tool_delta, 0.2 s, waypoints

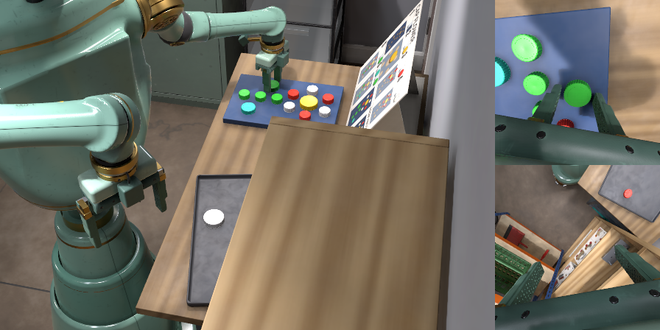R -215 870 771, 0 100 0, 80 0 61, 110. L 34 1308 1683, 0 100 0, 53 0 85, 49. Base. Camera 1348, -2 70 72, 100 3 0

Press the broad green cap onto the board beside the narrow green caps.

R500500500500500500500 L494489446501501501521 B500500500
